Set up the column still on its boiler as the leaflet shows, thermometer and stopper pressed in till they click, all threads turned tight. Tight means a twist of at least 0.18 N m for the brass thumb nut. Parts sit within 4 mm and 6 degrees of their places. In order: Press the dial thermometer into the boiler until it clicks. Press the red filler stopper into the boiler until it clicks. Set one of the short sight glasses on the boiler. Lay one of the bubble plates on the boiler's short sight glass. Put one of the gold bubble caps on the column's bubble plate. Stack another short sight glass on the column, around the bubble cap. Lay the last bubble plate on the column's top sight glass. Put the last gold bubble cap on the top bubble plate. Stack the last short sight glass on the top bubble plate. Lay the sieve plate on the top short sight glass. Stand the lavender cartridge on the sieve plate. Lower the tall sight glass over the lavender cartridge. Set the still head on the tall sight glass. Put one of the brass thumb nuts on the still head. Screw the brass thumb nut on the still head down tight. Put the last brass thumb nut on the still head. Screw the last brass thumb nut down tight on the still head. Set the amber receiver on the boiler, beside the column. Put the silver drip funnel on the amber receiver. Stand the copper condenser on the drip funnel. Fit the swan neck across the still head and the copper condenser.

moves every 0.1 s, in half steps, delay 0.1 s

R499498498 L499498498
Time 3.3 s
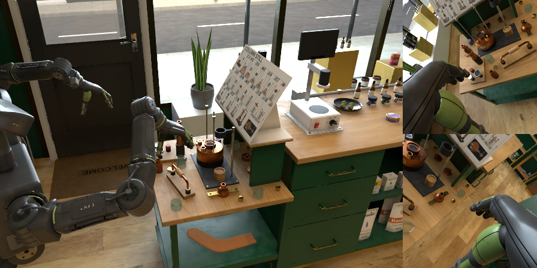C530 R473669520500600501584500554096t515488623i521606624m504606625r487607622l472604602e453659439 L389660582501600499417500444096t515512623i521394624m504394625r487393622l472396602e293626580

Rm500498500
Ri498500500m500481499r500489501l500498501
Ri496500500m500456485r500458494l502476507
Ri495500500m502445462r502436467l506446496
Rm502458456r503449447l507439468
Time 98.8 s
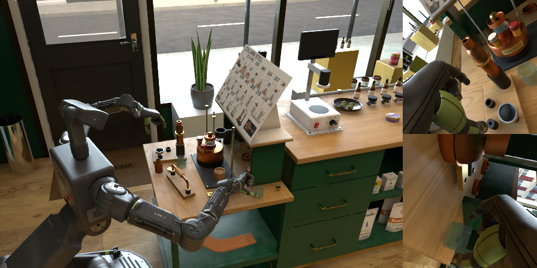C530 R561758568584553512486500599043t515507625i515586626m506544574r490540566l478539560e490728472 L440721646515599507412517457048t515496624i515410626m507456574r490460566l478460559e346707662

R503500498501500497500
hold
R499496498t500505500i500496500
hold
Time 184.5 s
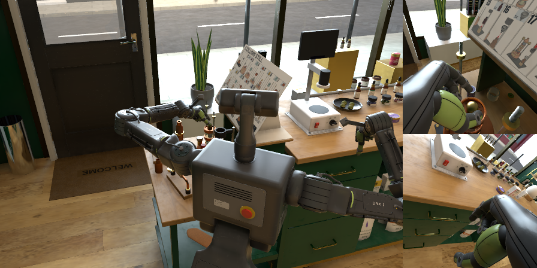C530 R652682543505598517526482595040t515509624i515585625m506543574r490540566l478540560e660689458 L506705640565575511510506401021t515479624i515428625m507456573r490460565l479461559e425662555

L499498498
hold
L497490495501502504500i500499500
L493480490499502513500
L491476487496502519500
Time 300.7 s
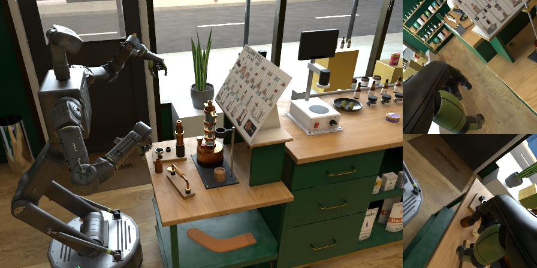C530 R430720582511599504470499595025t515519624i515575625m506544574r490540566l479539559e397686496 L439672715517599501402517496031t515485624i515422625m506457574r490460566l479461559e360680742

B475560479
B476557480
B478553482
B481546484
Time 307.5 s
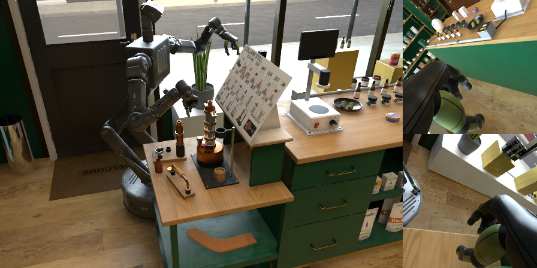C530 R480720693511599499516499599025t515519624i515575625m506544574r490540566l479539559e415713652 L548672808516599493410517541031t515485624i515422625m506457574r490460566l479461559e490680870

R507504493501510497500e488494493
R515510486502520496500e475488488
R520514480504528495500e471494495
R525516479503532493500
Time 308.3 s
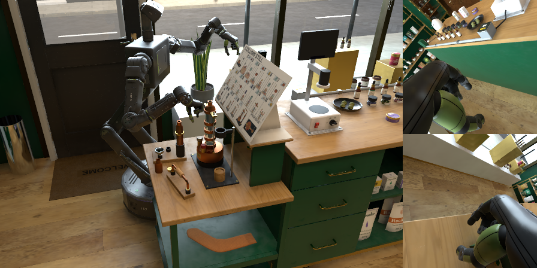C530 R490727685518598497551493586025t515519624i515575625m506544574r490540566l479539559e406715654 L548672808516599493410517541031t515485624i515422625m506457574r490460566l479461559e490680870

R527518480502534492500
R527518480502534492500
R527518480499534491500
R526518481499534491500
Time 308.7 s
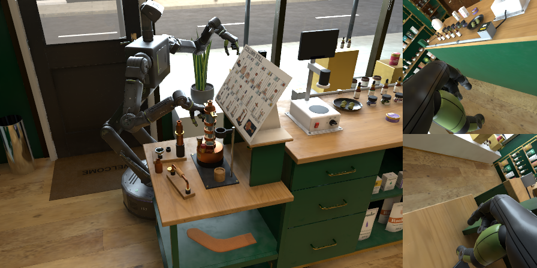C530 R496731681522597492571489570025t515519624i515575625m506544574r490540566l479539559e404718658 L548672808516599493410517541031t515485624i515422625m506457574r490460566l479461559e490680870

R527518480499534491500
R529518479497534492500e501528538
R530520480497534492500
R530520480497534492500
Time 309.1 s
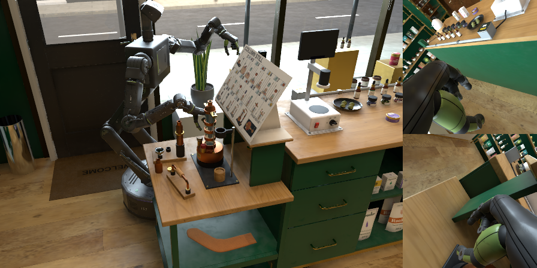C530 R502735677525596486584486552025t515519624i515575625m506544574r490540566l479539559e403722664 L548672808516598493410517541031t515485624i515422625m506457574r490460566l479461559e490680870

R534520478496534491500
R538520478495534492500
R542522477495532492500
R549522473493532493500
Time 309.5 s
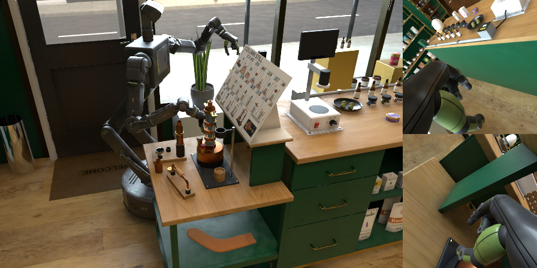C530 R511740671526594476594481528025t515519624i515575625m506544574r490540566l479539559e408729675 L548672808516598493410517541031t515485624i515422625m506457574r490460566l479461559e490680870

R564526470490532492500
R577528469487528492500
R584532467486518493500
R585532466481508493500
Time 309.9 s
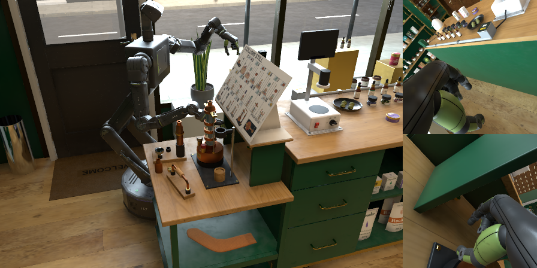C530 R527747663524590464597478510025t515519624i515575625m506544574r490540566l479539559e421732683 L548672808516598493410517541031t515485624i515422625m506457574r490460566l479461559e490680870

R584530467473498496500
R580526472470488498500
R572518482473480499500
R562510493478474500500
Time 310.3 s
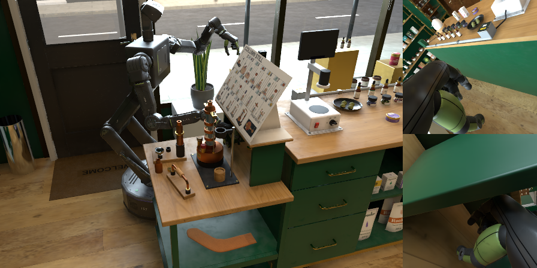C530 R545753657528581449596479521025t515519624i515575625m506544574r490540566l479539559e434728681 L548672808516598493410517541031t515485624i515422625m506457574r490460566l479461559e490680870

R552504502486470500500
R542502509490468499500
R533500514494470502500
R529500519498470504500
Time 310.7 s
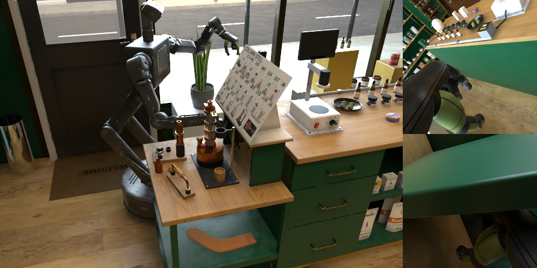C530 R555754659539577450589483543025t515519624i515575625m506544574r490540566l479539559e440722674 L548672808516598493410517541031t515485624i515422625m506457574r490460566l479461559e490680870

R526502521501472504500
R522504519502476506500
R516504518502480506500
R511504514502484506500
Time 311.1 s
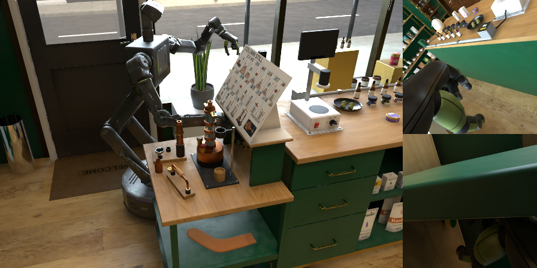C530 R561755664544579457580487558025t515519624i515575625m506544574r490540566l479539559e446716669 L548672808516598493410517541031t515485624i515422625m506457574r490460566l479461559e490680870

R503502508501490504500
hold
R497498499
hold
R500498500
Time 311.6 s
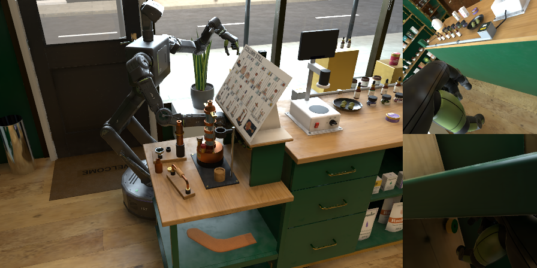C530 R561756665544580459578488562025t515519624i515575625m506544574r490540566l479539559e447715668 L548672808516598493410517541031t515485624i515422625m506457574r490460566l479461559e490679870

R502504503501494504500
R504508507501490509500
R504512507501488509500
R504514507501488509500
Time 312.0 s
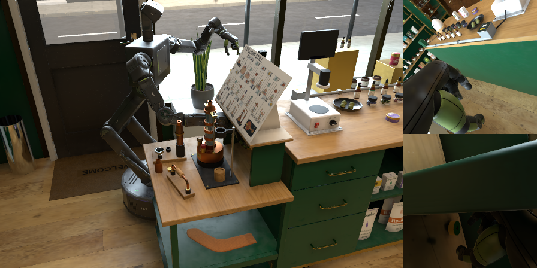C530 R562758667542582462575492566025t515519624i515575625m506544574r490540566l479539559e451712668 L548672808516598493410517541031t515485624i515422625m506457574r490460566l479461559e490679870

R503514505499488510500
R503512505499490510500
R501512504500492507500
R501510504500492507500
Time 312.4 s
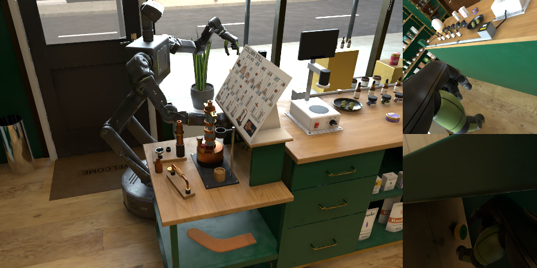C530 R563761668539585465570497571025t515519624i515575625m506544574r490540566l479539559e455709669 L548672808516598493410517541031t515485624i515422625m506457574r490460566l479461559e490679870

R501508502500492507500
R501506502499494506500
R499504503499496503500
hold
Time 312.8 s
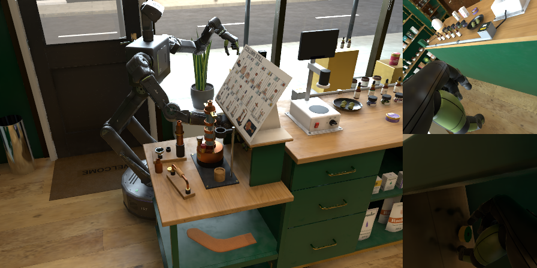C530 R564763669538586467566500575025t515519624i515575625m506544574r490540566l479539559e458708670 L548672808516598493410517541031t515485624i515422625m506457574r490460566l479461559e490679870

hold
Rt500505500i500496500
hold
Ri500496500
Rt500503500i500496500
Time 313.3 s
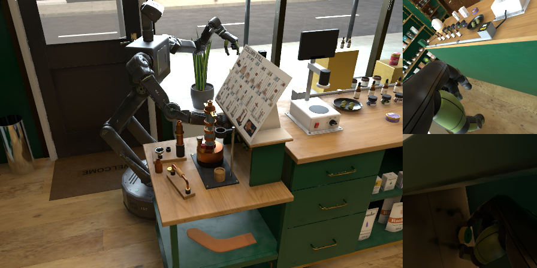C530 R564763669538586467566500575019t515524624i515571625m506544574r490540566l479539559e458708670 L548672808516598493410517541031t515485624i515422625m506457574r490460566l479461559e490679870

Rt500503500i500496500
Rt500503500i500496500
Rt500503500i500496500
R497498499t500504500i500496500
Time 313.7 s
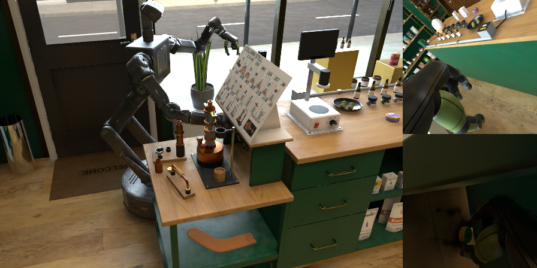C530 R564763669538586467566500575014t515527624i516567625m506544574r490540566l479539559e458708670 L548672808516598493410517541031t515485624i515422625m506457574r490460566l479461559e490679870

Rt500501500i500495500
Rt500503499i500496499
Rt501511497i501489497m500500498r500500498l500500498
Rt502519495i503483494m500500497r500500497
Rt502519494i503482494m500500497l501500497
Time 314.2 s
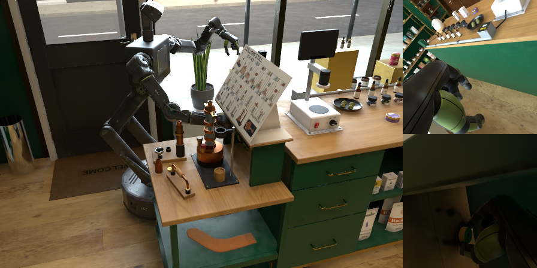C530 R564763669538586467566500575012t515527624i515565625m506544574r490540566l479539559e458708670 L548672808516598493410517541031t515485624i515422625m506457574r490460566l479461559e490679870

Rt502519494i503481493m500500497r500500497
Rm500500497r500500497l501501497
Rm500500497
Rm500500497r500500497l500500498
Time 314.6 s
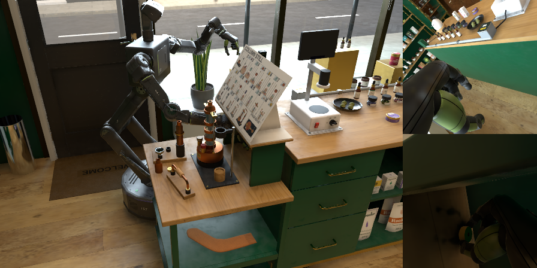C530 R564763669538586467566500575010t515529624i516565625m506544570r490540562l479539556e458708670 L548672808516598493410517541031t515485624i515422625m506457574r490460566l479461559e490679870

Ri502481494m500500497l500500498
Rm500500497r500501497l500500498
hold
R500498500m500500497r500501498l500501499
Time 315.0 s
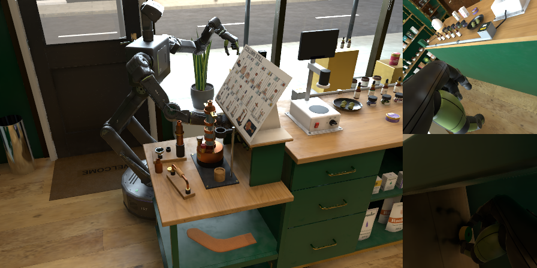C530 R564763669538586467566500575010t515529624i516565625m506544565r490541558l479540552e458708670 L548672808516598493410517541031t515485624i515422625m506457574r490460566l479461559e490679870

hold
hold
Rm500501499r499501499l500501499
hold
R496492498499502498500
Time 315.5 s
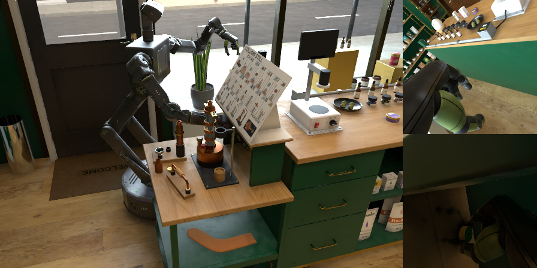C530 R564763669538586467566500575010t516529624i516565625m506545562r490542557l478541551e458708670 L548672808516598493410517541031t515485624i515422625m506457574r490460566l479461559e490679870

R492480495498506497500
R489474490498510494500
R485480488496514491500
R481490486495516489500
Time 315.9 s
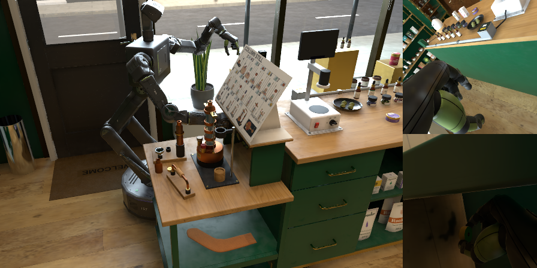C530 R562760667539584462571499570011t516529624i515565625m506545562r490542556l478541551e453710667 L548672808516598493410517541031t515485624i515422625m506457574r490460566l479461559e490679870

R480492487495516489500
R477490484496518491500
R475488480496520491500
R471488478496524491500
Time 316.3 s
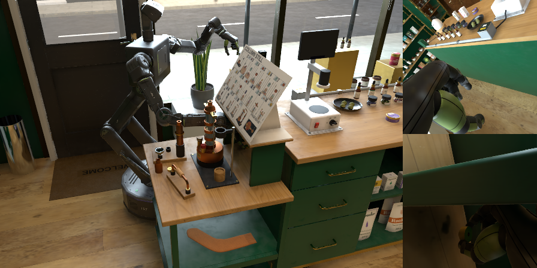C530 R558758663539580454580495560011t516529624i515565625m506545562r490542556l478541551e446715666 L548672808516599493410517541031t515485624i515422625m506457574r490460566l479461559e490679870

R466488474497528492500
R463490476498530494500
R459490481501530494500t500518495i503480493r500501499
R455492486505530497500
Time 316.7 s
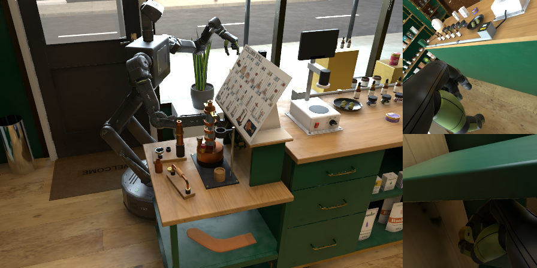C530 R550756658533578446590491542011t516529624i515565625m506545562r490542556l478541551e438721670 L548672808516599493410517541031t515485624i515422625m506457574r490460566l479461559e490680870

R451492491511528498500
R446486502516526499500
R438478511522522497500
R429470520525516498500
